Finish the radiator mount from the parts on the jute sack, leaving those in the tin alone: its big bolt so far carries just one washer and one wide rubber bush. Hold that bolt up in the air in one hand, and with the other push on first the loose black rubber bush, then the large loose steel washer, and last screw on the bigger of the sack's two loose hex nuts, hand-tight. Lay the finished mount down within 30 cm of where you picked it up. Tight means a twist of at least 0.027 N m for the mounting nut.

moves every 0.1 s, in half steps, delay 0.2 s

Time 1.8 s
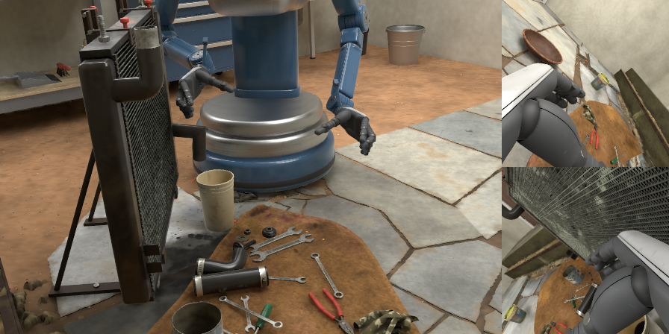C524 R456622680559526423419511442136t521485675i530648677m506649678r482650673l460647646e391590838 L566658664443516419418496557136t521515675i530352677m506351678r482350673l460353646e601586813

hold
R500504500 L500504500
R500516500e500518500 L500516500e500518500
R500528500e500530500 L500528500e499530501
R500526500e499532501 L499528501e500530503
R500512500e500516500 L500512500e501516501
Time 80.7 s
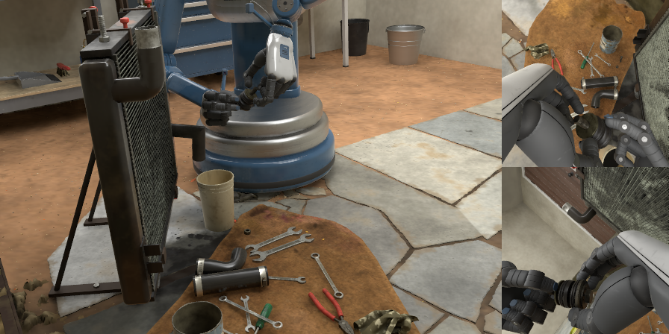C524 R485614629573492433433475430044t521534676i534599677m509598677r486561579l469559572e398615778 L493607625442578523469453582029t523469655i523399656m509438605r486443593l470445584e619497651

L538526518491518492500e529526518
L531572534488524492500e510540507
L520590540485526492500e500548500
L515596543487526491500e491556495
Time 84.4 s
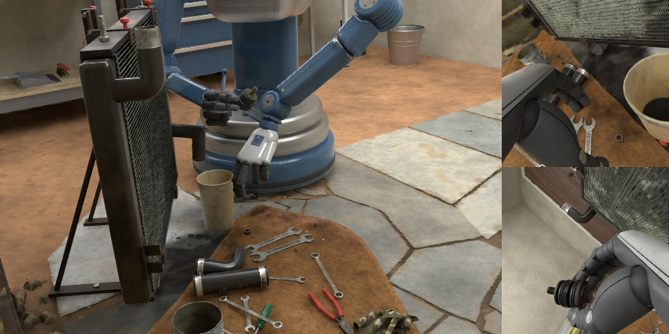C524 R485614629573492433433475430044t522534677i534599677m509598677r486561579l469559572e398615778 L487692639496600507554496584091t521491677i533378678m509378678r486443593l469445585e588555650

L493576502494506500500t500490500i500505500m500505500e468558530
L499564501t500497500i500505500m500505500e476552530
L499536501t500498500i500504500m500503500
L501512501497500500500t500501500i500501500m501500500
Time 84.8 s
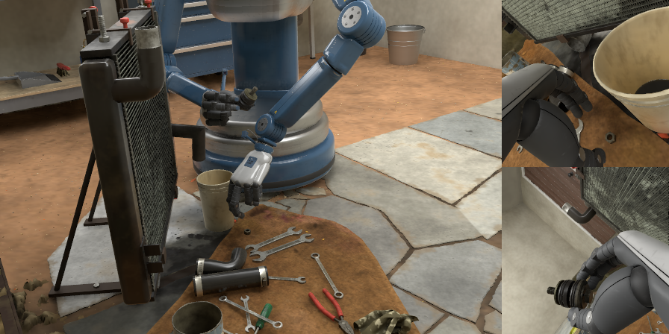C524 R485614629573492433433475430044t522534677i534599677m509598677r486561579l469559572e398615778 L484710639500600501563499578066t521478677i533390678m509391678r486443593l469445585e578567654

Lt500493499i500503499m500503499r500499499l501500499
Lt500499500i500501500m500501500r500499500l501500500
L500502500t500497500i500503500m500503500r500500501
L499520501500498500500t500496500i500505500m500505500
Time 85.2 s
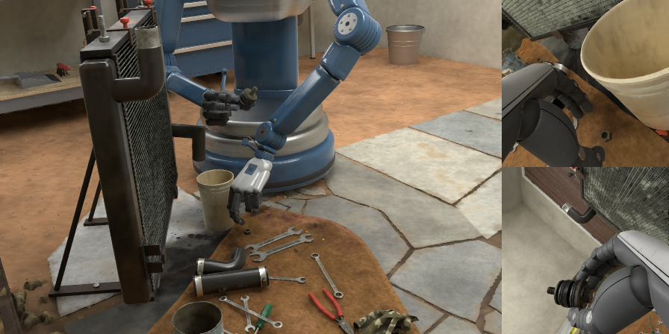C524 R485614629573492433433475430044t522534677i534599677m509598677r486561579l469559572e398615778 L483715639500600500563500577061t521475676i533393678m509393678r486443593l470445585e576570657

L494540503500496500500t500492500i500508500m500508500
L495550506t500489500i500510500m500510500
L496546502t500491500i500505500m500504500e474536525
Rt504541487m499483495 L499538499t500497500i500504500m500504500e478530521
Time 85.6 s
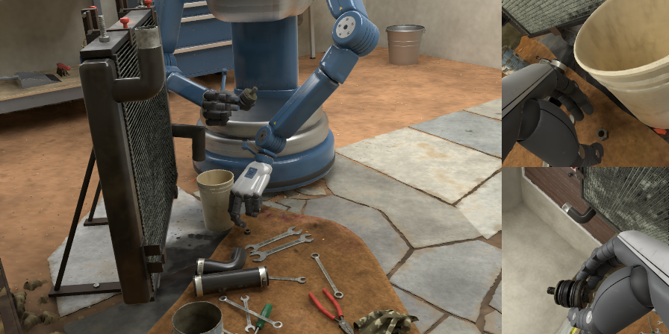C524 R485614629573492433433475430044t522534677i534599677m509598677r486561579l469559572e398615778 L483720639500600501562499578049t522469676i533399678m509399677r486443594l470445585e574574659

L499530501t500501500i500501500m500500501e484524518
L501516501497498500500t500496499i500504499m500504499r500499498l500500498e492516512
Lt499500500i500501500m500501500r500499500l500500499
Lt500499500m500501500
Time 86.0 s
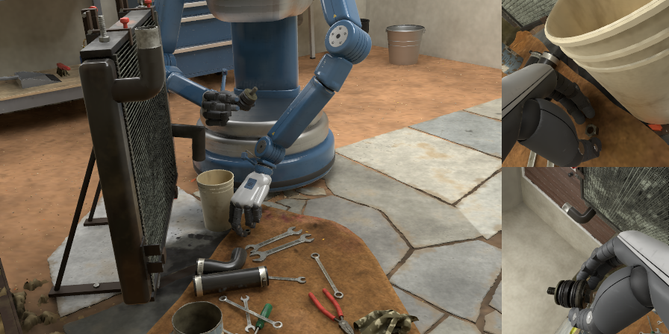C524 R485614629573492433433475430043t520534676i533599677m508598678r486561579l469559572e398615778 L483730639500600501562499579036t522462676i533406678m509405678r486443594l470445585e570581664

Lt501491498i500504499m500505499r500500498l500500499
Lt502481495i499510497m500510496r500500496l501499496
Lt500500501i500501500m500501500r500500501l500500501
Lt499504503i501500502m500500502
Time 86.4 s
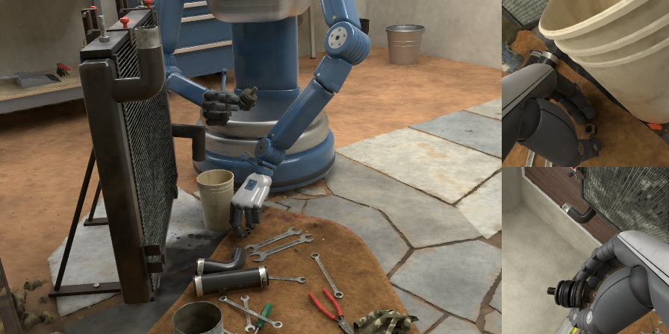C524 R485614629573492433433475430043t520534676i533599677m508598678r486561579l469559572e398615778 L483730639500600500561500579031t522459676i533408678m509407678r486442593l470445584e570581664

Lt499503501i500497501m500499501r500500502l500500502
Lt501490497i499505498m500506498r500500496l501499497
Lt501481494i499509497m499510496
Lt499500501i501502501m500501501r500500501l500501502
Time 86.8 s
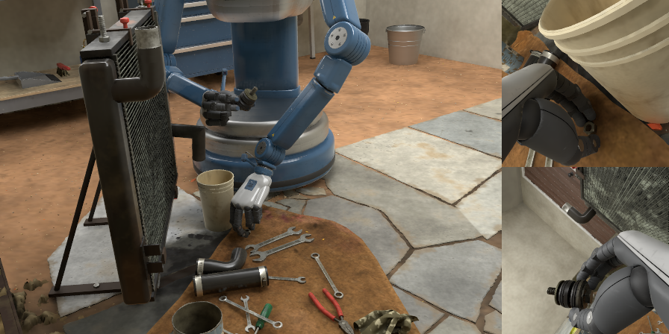C524 R485614629573492433433475430043t520534676i533599677m508598678r486561579l469559572e398615778 L483730639500600500561500579024t522456677i534411678m509411678r486443594l470445584e570581664

Lt499503501i501497501m500499501l500501503
Lt500496499i499499500m500502499r499500499l500500499
Lt501487496i499504498m500506497r500500496l501499496
Lt501492498i499502499m500503499r500500496
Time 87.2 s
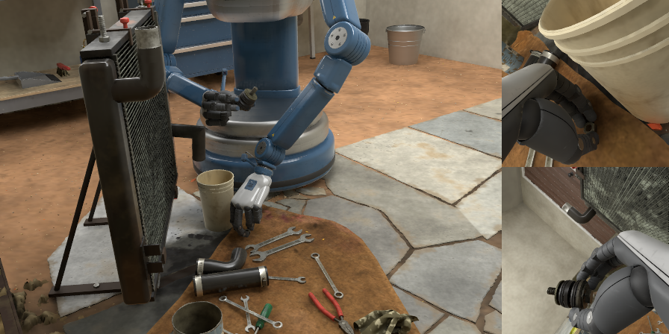C524 R485614629573492433433475430043t520534676i533599677m508598678r486561579l469559572e398615778 L482730639500600500561500579019t522453676i534412678m509413677r486443593l470445584e570581664

Lt500495499i500503500m500504499r500500496l501499496
Lt500493498i500503499m500505498r500500496
Lr500499496l501499497
Lt500491498i499504499m500506498r500499496l500499497
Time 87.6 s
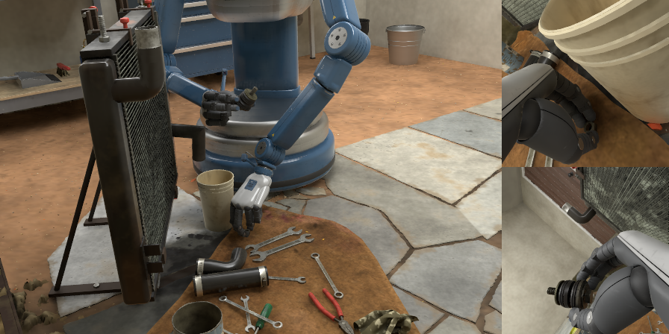C524 R485614629573492433433475430043t520534676i533599677m508598678r486561579l469559572e398615778 L483730639500600500561500579016t523450675i533413677m509413677r486443588l470444579e570581664

Lr499499496l500499497
Lt500490497r499499496l500499497
Lt500489497i499504499m500507498
Li500505499r500498498l500499498
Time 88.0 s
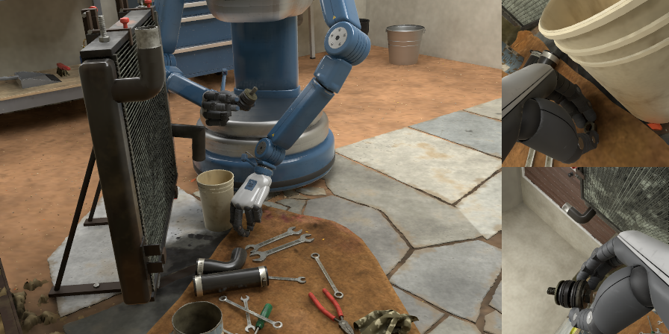C524 R485614629573492433433475430043t520534676i533599677m508598678r486561579l469559572e398615778 L482730639500600500561500579015t522450676i533414677m509414677r486442583l470442575e570581664

Rt507540487m500482494 Lt500489497
Lt500488496m499508497r500498499
Lt500487496i499506498m499509497
Lt500486496
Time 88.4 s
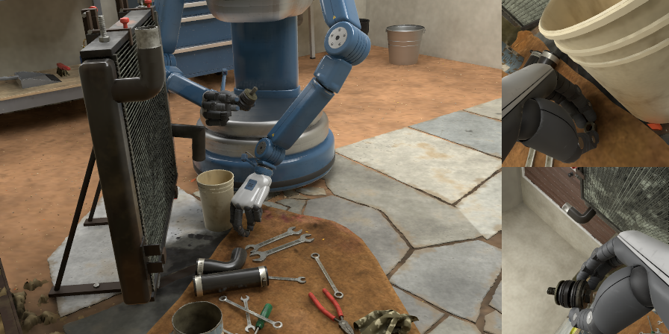C524 R485614629573492433433475430043t520534676i533599677m508598678r486561579l469559572e398615778 L482730639500600500561500579014t522450676i534414677m509414677r486440580l469441572e570581664

hold
hold
Lt500485495
hold
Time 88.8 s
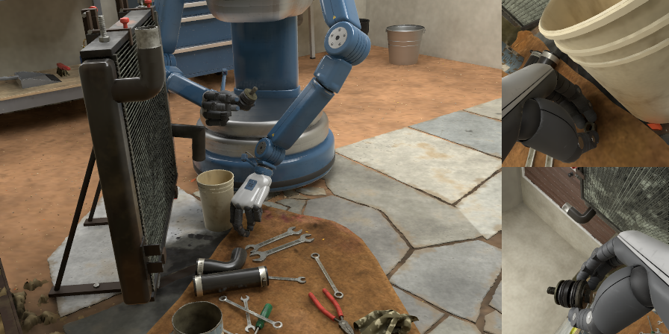C524 R485614629573492433433475430043t521534677i533599677m508598678r486561579l469559572e398615778 L482730639500600500561500579014t522450676i534415677m508414678r486439580l469441572e570581664

L500490500m500509496
L500466500
L501438499e524460470
L504418498501498501500e532444462
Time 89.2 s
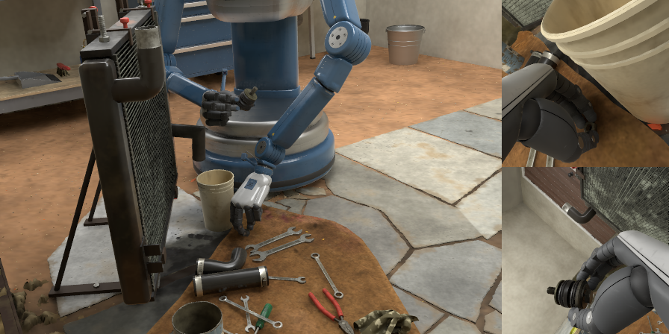C524 R485614629573492433433475430043t521534677i533599677m508598678r486561579l469559572e398615778 L483728639500600500561500579013t522449676i534415677m508414678r486439580l469441572e570581664

L508408500506494503500e538438461
L517402499510490504500e548434465
L524400497512484505500e557434470
L531400496515478508500e565434478
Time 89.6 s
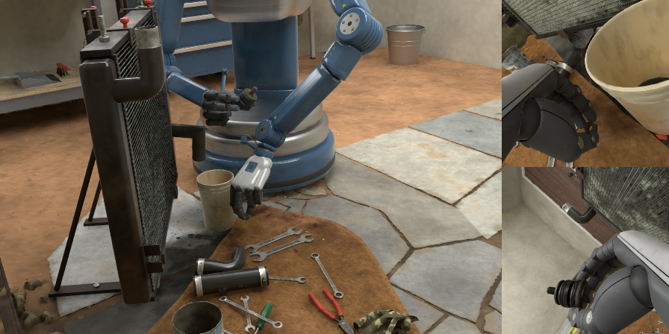C524 R485614629573492433433475430043t521534677i533599677m508598678r486561579l469559572e398615778 L484711639498600501559500581013t522449676i534415677m508414678r486439580l469441572e578571657

L537400495518476510500e570434485
Rt505540487 L541398494519474512500e572430489
L539398492520472510500e570430494
L536398490520472510500e566430498
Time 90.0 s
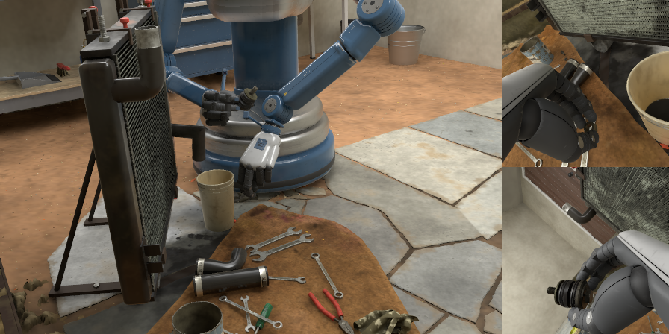C524 R485614629573492433433475430043t521534677i533599677m508598678r486561579l469559572e398615778 L490689639491599510545495589013t522449676i534415677m508414678r486439580l469441572e592557652

L535398485519474509500e562428500
L533396481519476509500e560428503
L529396477519476509500e554426503
L526396475518474510500e547428505
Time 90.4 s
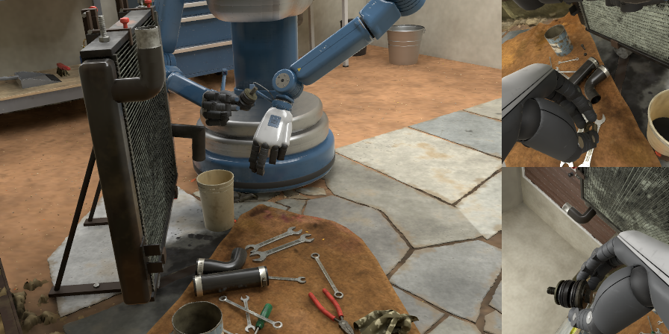C524 R485614629573492433433475430043t521534676i533599677m508598678r486561579l469559572e398614778 L497668636480596520526486595013t522449676i534415677m508414678r486439580l469441572e608542653

L524396473518476510500e544428508
L524398473516476509500e542432511
L521396473516476509500e539436514
L520396475517478508500e538436515
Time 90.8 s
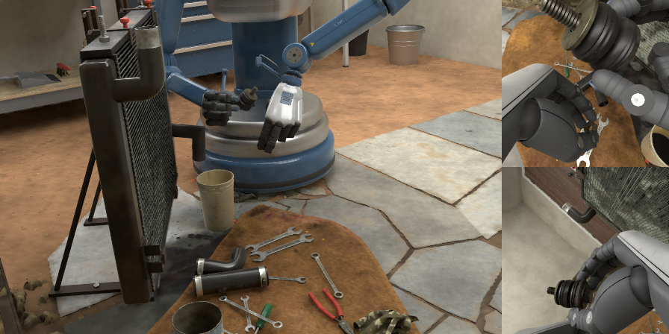C524 R485614629573492433433475430043t521534676i533599677m508598678r486561579l469559572e398615778 L502646631468591526510476597013t522449676i534415677m508414677r486439580l469441572e620528655

L521396473517478508500e533438517
L518394474516478509500e535442521
L517394475516480509500e534446522
L517396475515480508500e529448521
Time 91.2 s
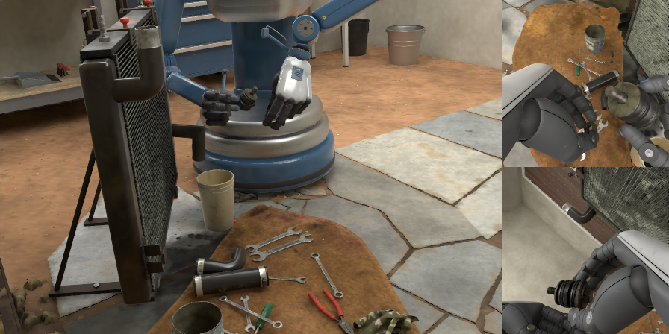C524 R485614629573492433433475430043t521534676i533599677m508598678r486561579l469559572e398615778 L507624626457585529495465594013t522449676i534415677m508414677r486439580l469441572e629515659

L514396475515480508500e525454520
L514394475515480508500e527458524
L509404478515480508500e515466516
L488432489513480509500
